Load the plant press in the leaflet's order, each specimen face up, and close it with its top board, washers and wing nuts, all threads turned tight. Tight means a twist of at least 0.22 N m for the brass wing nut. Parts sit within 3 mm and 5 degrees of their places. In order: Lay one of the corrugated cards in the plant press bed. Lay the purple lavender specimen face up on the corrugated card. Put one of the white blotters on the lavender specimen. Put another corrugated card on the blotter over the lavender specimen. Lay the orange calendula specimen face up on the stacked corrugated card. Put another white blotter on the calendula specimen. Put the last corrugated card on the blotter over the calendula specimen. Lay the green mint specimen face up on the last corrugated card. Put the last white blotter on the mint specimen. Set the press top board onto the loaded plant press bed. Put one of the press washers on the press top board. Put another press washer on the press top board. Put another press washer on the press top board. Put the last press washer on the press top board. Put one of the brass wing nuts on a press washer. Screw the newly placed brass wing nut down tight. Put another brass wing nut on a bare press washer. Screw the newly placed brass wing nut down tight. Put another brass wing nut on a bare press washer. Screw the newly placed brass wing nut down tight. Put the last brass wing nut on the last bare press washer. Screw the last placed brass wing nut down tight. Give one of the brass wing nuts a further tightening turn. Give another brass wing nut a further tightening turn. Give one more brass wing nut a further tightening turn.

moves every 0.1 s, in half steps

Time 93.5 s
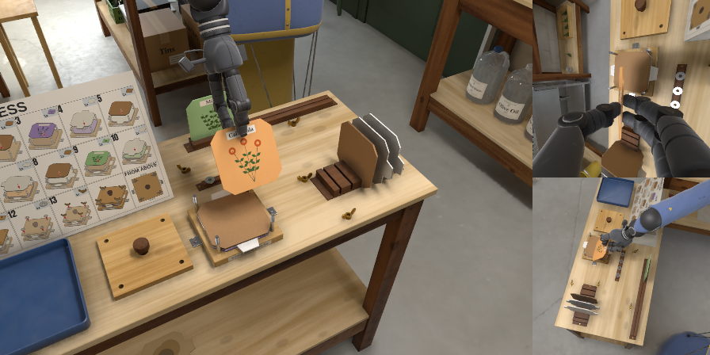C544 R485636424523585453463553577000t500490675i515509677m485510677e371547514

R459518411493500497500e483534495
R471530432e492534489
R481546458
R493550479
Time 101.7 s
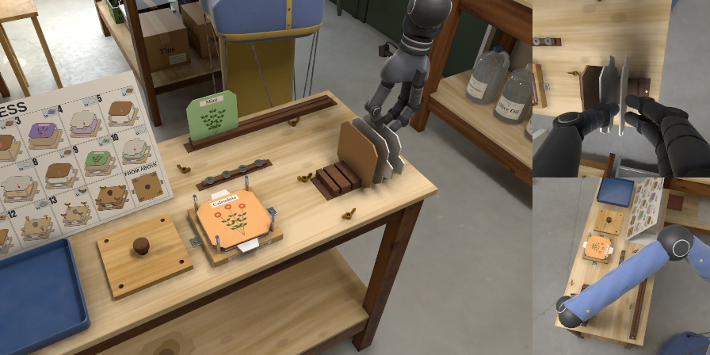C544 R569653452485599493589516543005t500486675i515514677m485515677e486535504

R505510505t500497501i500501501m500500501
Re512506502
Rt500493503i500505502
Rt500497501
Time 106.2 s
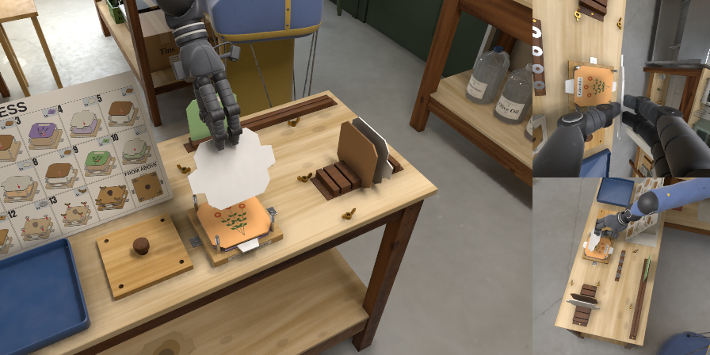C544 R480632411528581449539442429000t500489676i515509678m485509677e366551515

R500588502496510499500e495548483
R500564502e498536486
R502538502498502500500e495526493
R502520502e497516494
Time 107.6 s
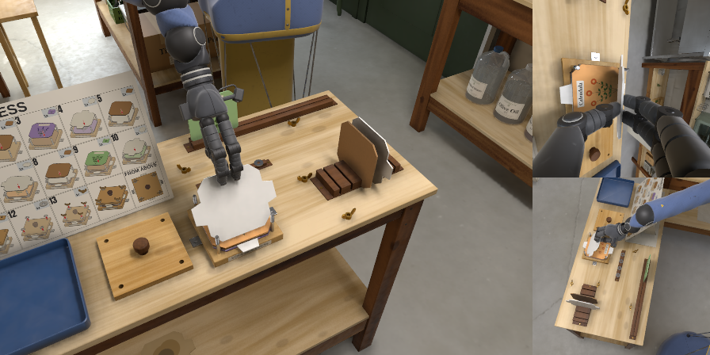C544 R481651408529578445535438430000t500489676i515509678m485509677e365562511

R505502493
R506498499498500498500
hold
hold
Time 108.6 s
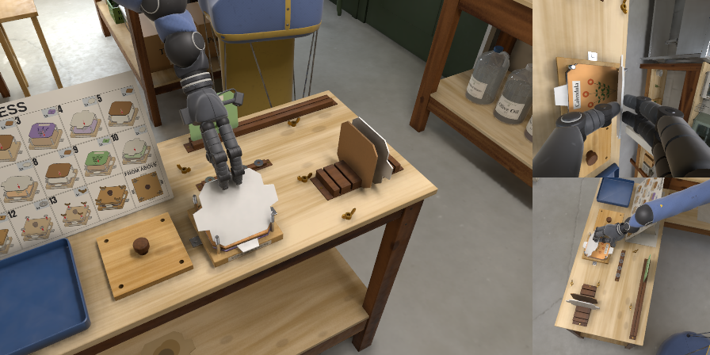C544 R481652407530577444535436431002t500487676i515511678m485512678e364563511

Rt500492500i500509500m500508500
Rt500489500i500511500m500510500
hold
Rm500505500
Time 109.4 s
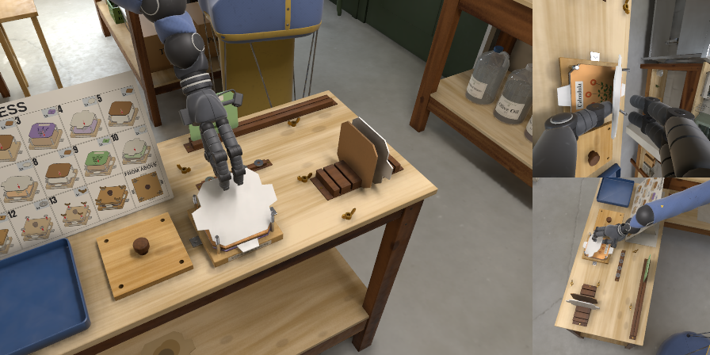C544 R480654408530577444535437431025t500475676i515523678m485523678e364564511

R488534528e483518507
R488546528e485522504
R490550524e484528503
R493548519e488530500
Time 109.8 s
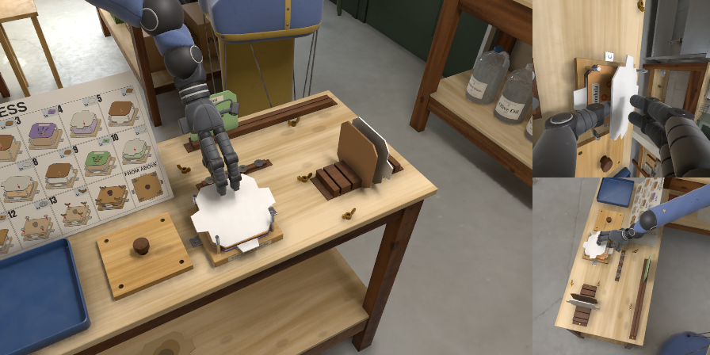C544 R478664413530577444535436431025t500475676i515523678m485523678e360567512

R495542517502500502500
R494530515
R494518515505500503500
R491508520509500505500
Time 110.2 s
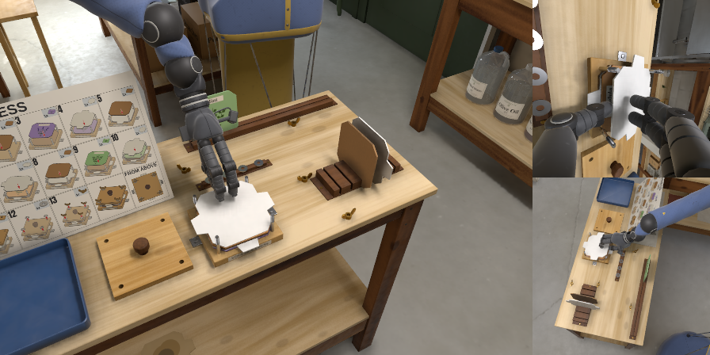C544 R476670416528579446536439429025t500475676i515523678m485523678e359571512

R490498524515500508500
R490486524518500509500
R493472519520500511500e529464491
R498458512522494511500e533458491
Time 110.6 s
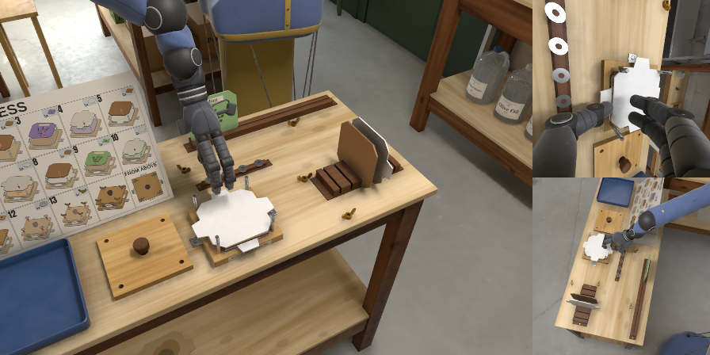C544 R474668421524587456539450423025t500475676i515523678m485523678e362566511

R501448508518484511500e527462494
R505452505514470510500e520472497
R507466503509456509500e514482498
R508478501507448507500e512490496
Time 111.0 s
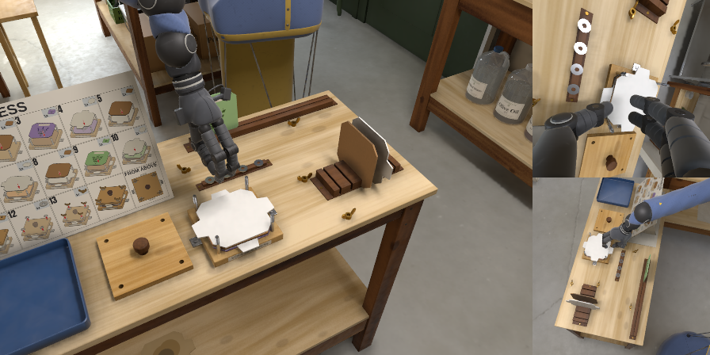C544 R475660422527592471561460431025t500475676i515523678m485523678e366559511

R510484500505446505500e513492494
R511488502505454503500
R507490503505466503500
R502494502502482502500
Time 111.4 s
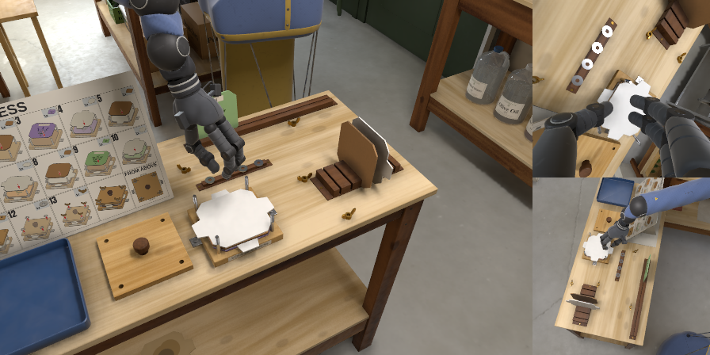C544 R476658422531593482579464451025t500475676i515523678m485523678e369557510

R502496502
R500498502500498500500
hold
hold
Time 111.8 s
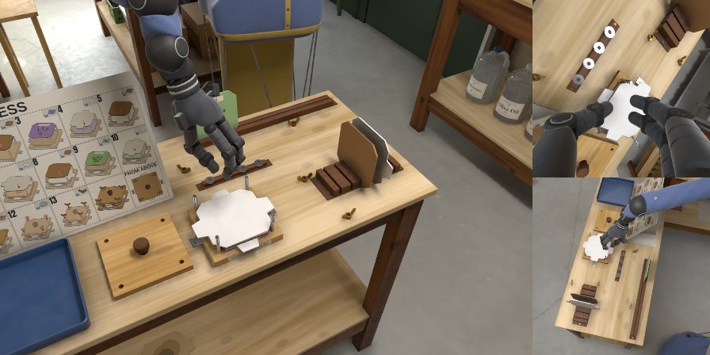C544 R476658422532593483580464452025t500475676i515523678m485523678e369557510

R507494503500494502500
R511492504501482504500
R519490507501466504500
R526490508501454506500e544478483
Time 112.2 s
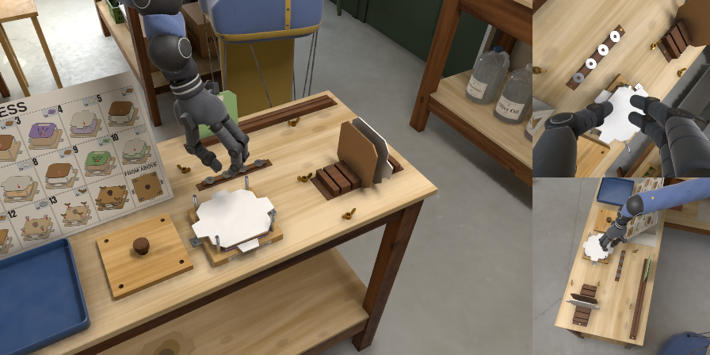C544 R479657422532594489588466467025t500475676i515523678m485523678e372555508

R532486509501444508500e561468478
R538482510501436508500e575464476
R540484512499434508500e583468473
R544484511497434509500e582484469
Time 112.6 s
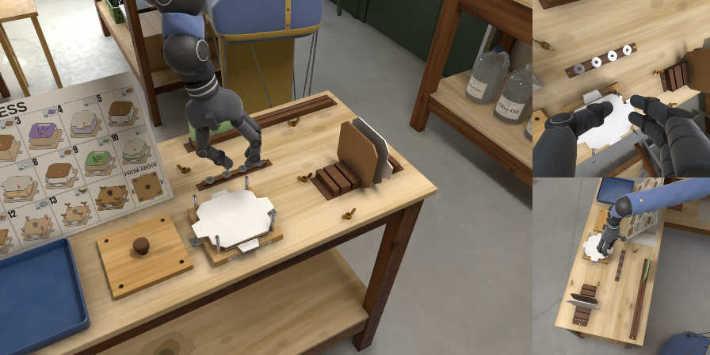C544 R486655424529596502595471509025t500475676i515523678m485523678e386548504

R551482514497434509500e584486470
R555484517495432509500e596474477
R557482517493434509500e596474481
R558482519493434509500e594484481
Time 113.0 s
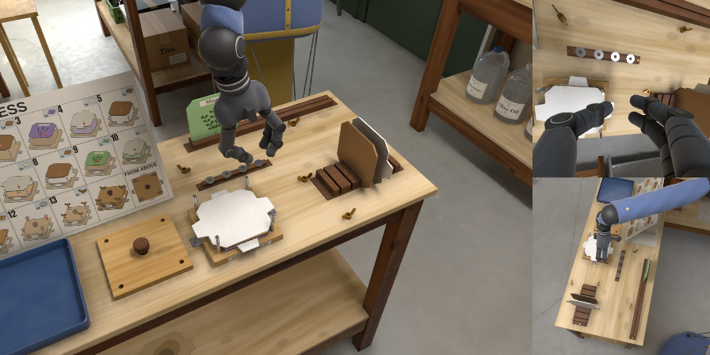C544 R497652427520597511582478553025t500475676i515523678m485523678e403542500

R558484519495434507500e597480485
R557484517495434507500
R558482519495434507500e600474494
R558482519493436507500e590484496
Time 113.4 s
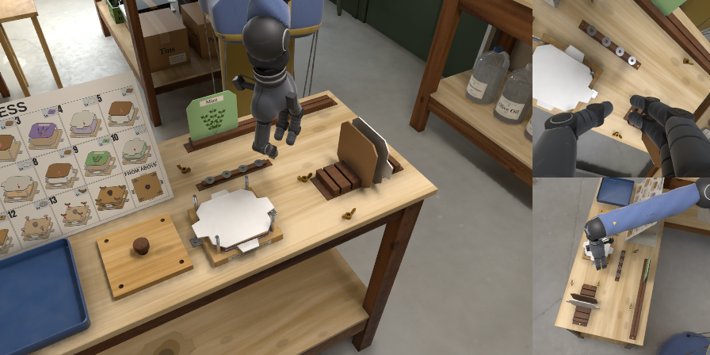C544 R509649431509599514549483586025t500475676i515523678m485523678e423536498

R556484519493434505500
R556484519492434503500
R558486519492434499500
R558486521489434498500e549492502
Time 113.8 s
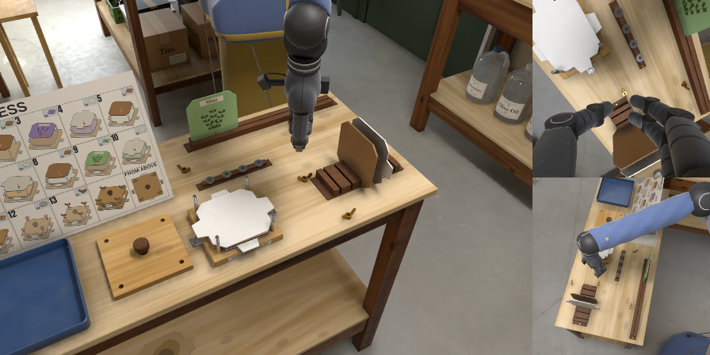C544 R520647434501599511503489599025t500475676i515523678m485523678e438531500

R556488519489434498500e541496502
R554490520491436497500e543492505
R558488519491434497500e537500502
R558486521491434497500e533500501
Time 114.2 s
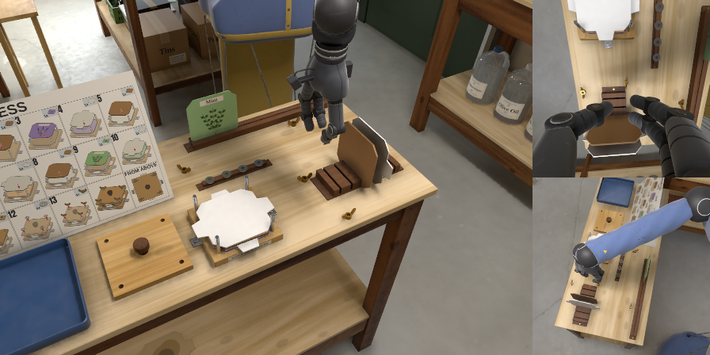C544 R532645437500600504457496590025t500475676i515523678m485523678e446528501

R556488519491434497500e533490507
R552488520491436495500e532480513
R550490518493434493500
R543490515495434493500
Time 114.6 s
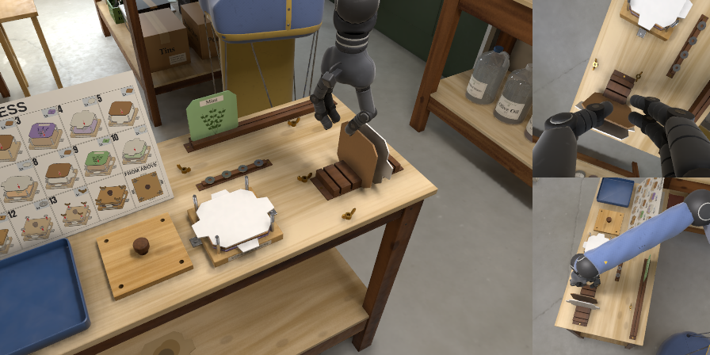C544 R542643440502600499420502560025t500475676i515523678m485523678e452524503

R539494514495434493500
R535494515496434490500e500502498
R530494511498434490500e488514490
R526496510498436490500e492512491
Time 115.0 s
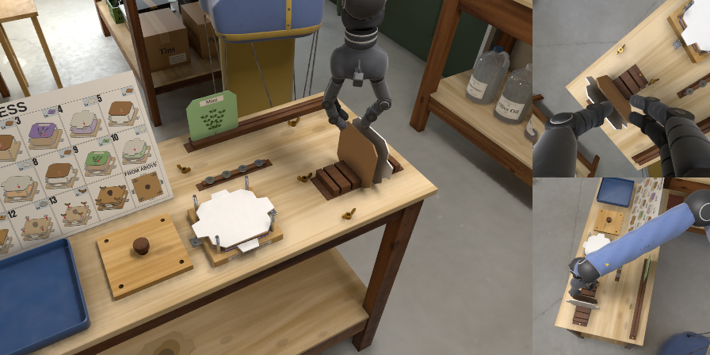C544 R548642442507600499403507523025t500475676i515523678m485523678e452523504

R522498509498436490500
R518498509501434492500
R513500506501438492500e498518488
R513500504503446491500e495526483
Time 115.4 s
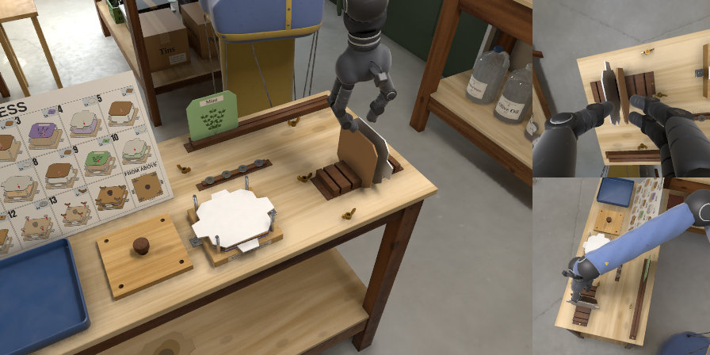C544 R553643443513599504405514472025t500475676i515523678m485523678e453523504

R506500501503460493500e498520488
R505498503501474496500
R505498505500488498500
hold
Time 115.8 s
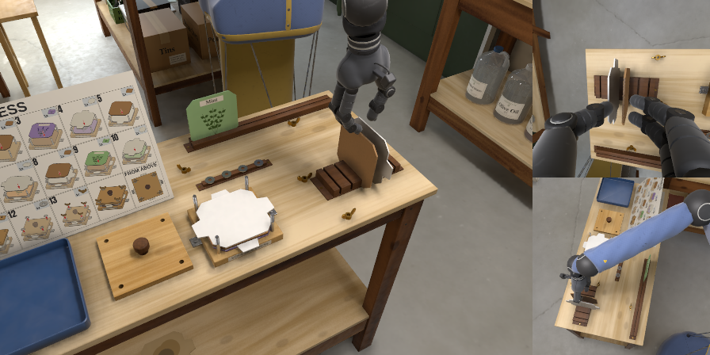C544 R553643443515599507411516457025t500475676i515523678m485523678e452525504

hold
hold
hold
R501506504t500504500i500495500m500496500
R501516504
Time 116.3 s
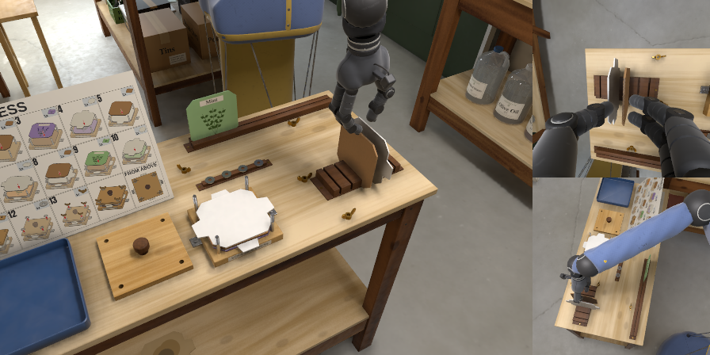C544 R553644444515599507411517457021t500477676i515521678m485521678e452525503

R503528504t500504500i500495500m500496500
R502534502t500500501i500499500m500500501
R500534502t500504499i500497499m500497499
R496528501t500503500i500498500m500497500
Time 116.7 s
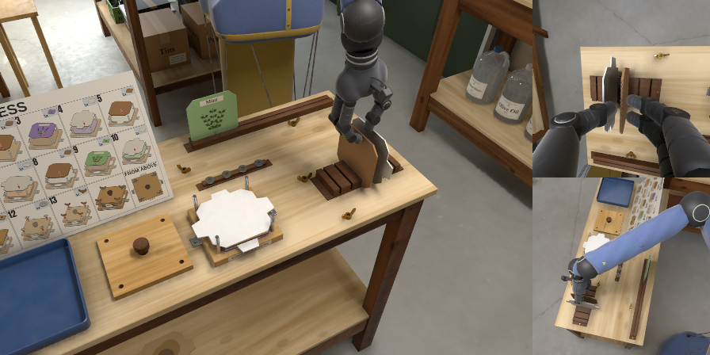C544 R553651443515599507411517457015t500481676i515517678m485518678e452529501

R496520501t500505498i500497499m500496499
R498512500t500501500i500500501m500499500
R500506502t500504499i500497499m500497499
Rt500498501i500501500m500501500
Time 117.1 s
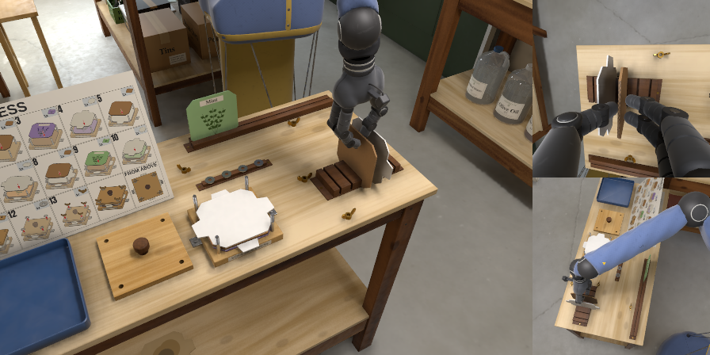C544 R552654443515599507411517457009t500484675i515515677m485516677e452530500

Rt500498501m500500501
Rt500498501i500501501m500501501
hold
hold
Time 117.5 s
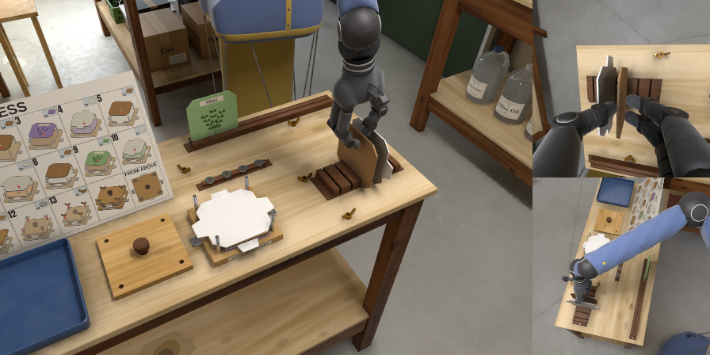C544 R552654443515599507411517457012t500482677i515517678m485517678e452531500

R502496502499498504500t500504500i500496500m500495500
R504496501495498509500t500505500i500495500e526506498
R507496505492500513500t500505500i500495500m500494500e538508498
R505498507491500518500t500505500i500495500m500494500
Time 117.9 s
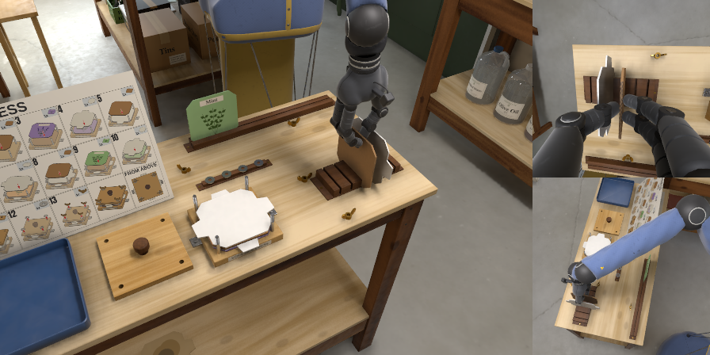C544 R553654443508600504410509456002t500487677i515512678m485512679e455530500

R505498505491500518500t500501500i500495500m500499500
R507494505492500515500t500503498i500498498m500497498
R503484504t500509496i500495497m500493497
R500472502499502504500t500514493i500491495m500489495
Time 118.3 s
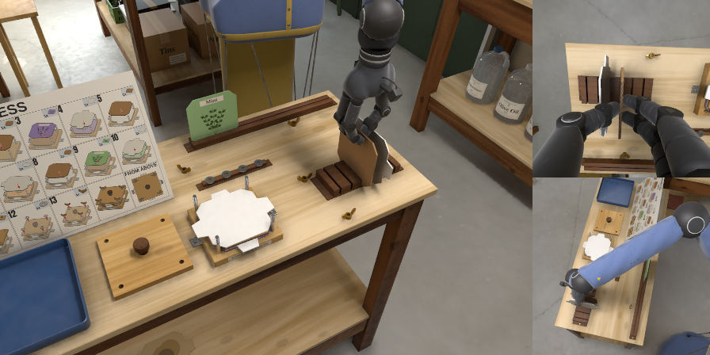C544 R553652443500600500410500456000t500488676i515510678m485510678e464527503

R496458501500506500500t500514494i500490496
R494448499500512498500m500489495
R483446495501522494500
R472452488504534487500
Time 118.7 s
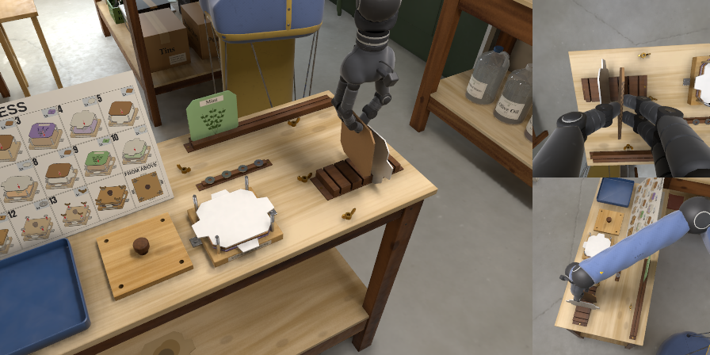C544 R551642442503600500406503467000t500489676i515510678m485510678e460524505

R452462479505544483500
R432468470505550481500
R417472465501550482500
R407474462499550482500
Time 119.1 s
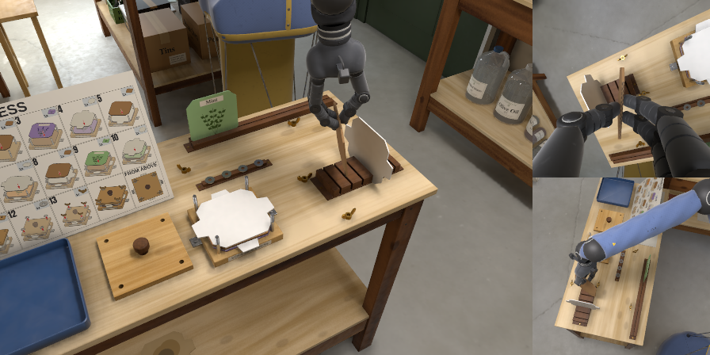C544 R536636436516599499401516502000t500489676i515510678m485510678e436527502

R400476459499548482500
R396478456499546482500
R395482454496546485500
R395486454494546485500
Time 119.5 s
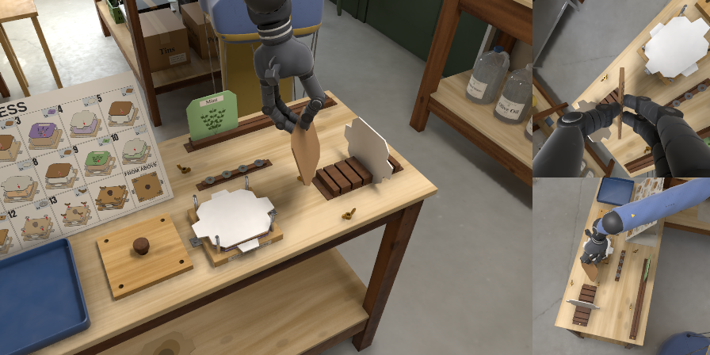C544 R514632426527596489410529534000t500489676i515510678m485510678e408533503

R396490456494546485500e382534523
R394494456491548483500e387536526
R400498459490548485500e397538527
R407502464488548486500e409540525
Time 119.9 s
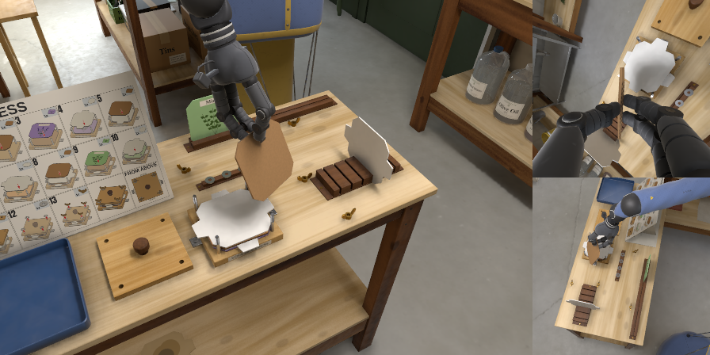C544 R492632416531591473430541559000t500489676i515510678m485510678e384539509

R424508470486550488500e425538522
R442514477486550488500e440534518
R463528486486544490500
R476538492489536494500
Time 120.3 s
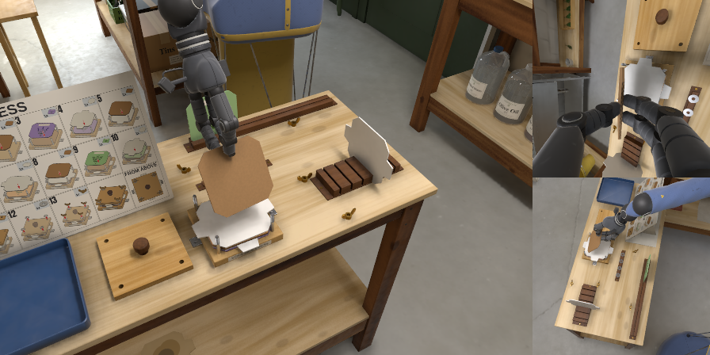C544 R480637411527586456457552574000t500489676i515510678m485510678e372546513

R489550496491522497500
R498552498496512499500
R502544502
R502528502498500500500
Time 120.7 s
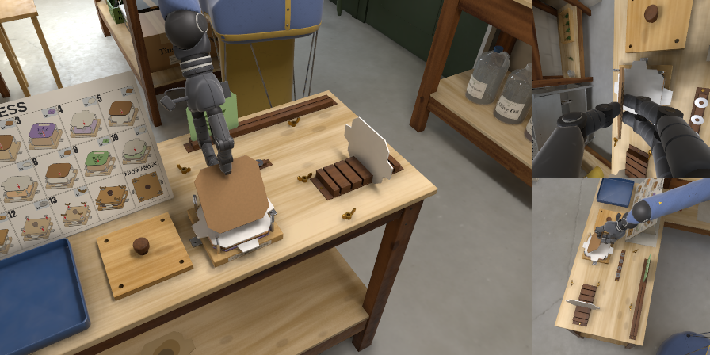C544 R479647410524584452463554576000t500489676i515510678m485510678e371551511

R502510502
hold
hold
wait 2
R502502500
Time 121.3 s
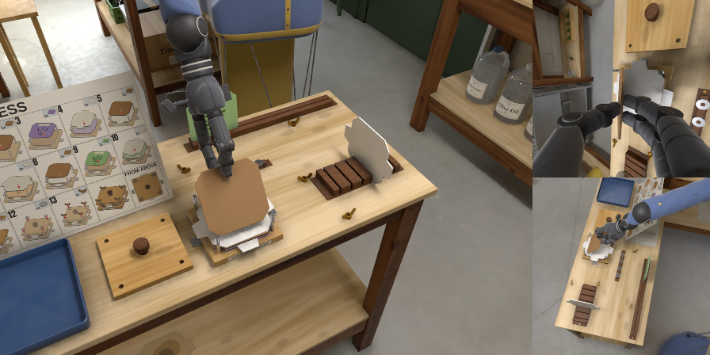C544 R479648410524584451463554575000t500489676i515510678m485510678e370552511

R506506497500498500500e505504495
R507512491502498500500
R508512489502498500500
R507510491
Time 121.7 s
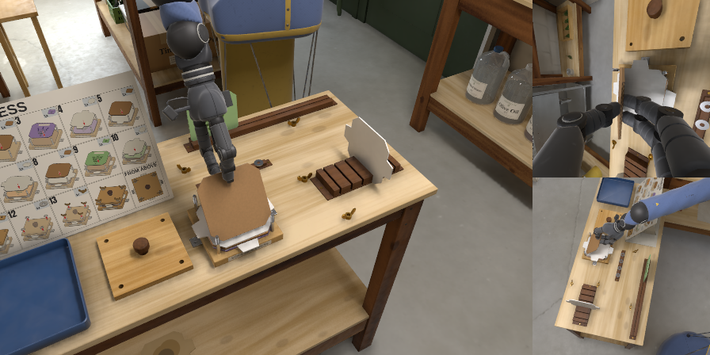C544 R480651408524585452462553576000t500489676i515510678m485510678e372553510

R505502495500498498500
R504496499
hold
R502496502
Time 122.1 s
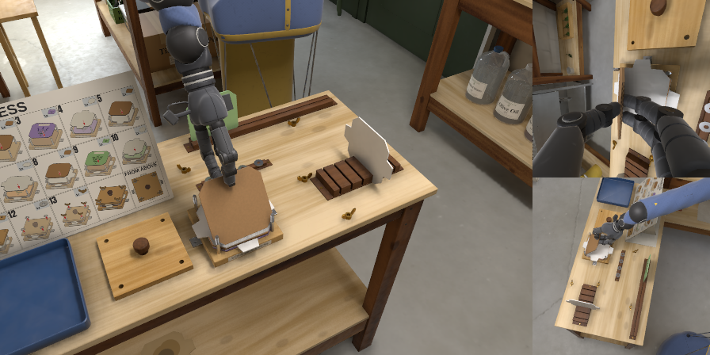C544 R481651407526584453462554575000t500489676i515510678m485510678e372554509

hold
Rt500510496i500492497m500492497
Rt500503499i500497499m500497499
R501498504t500499500i500501500m500501500
Rt500498500i500502500m500502500
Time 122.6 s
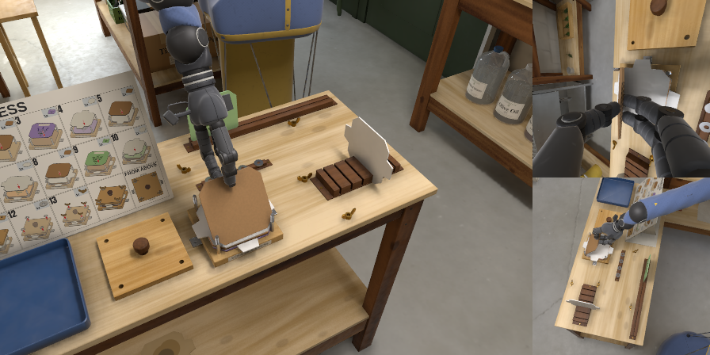C544 R481651407526584453462554575002t500487676i515511678m485511678e372554509

Rt500497500i500503500m500503500
Rt500496500i500504500m500504500
Rt500490500i500511500m500511500
Rt500491500
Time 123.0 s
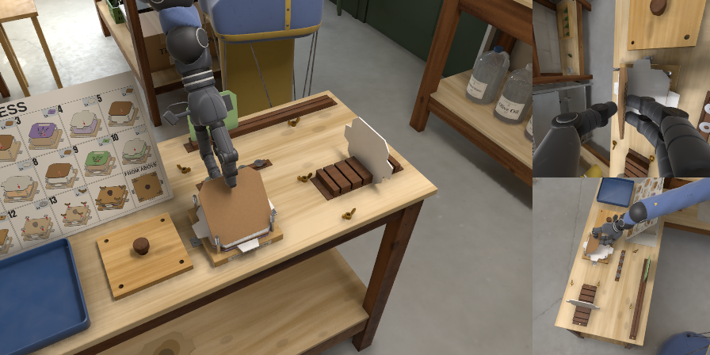C544 R481651407526584453462554575016t500480676i515519678m485519678e372554509

hold
Rt500497500
R501498504
R500504510
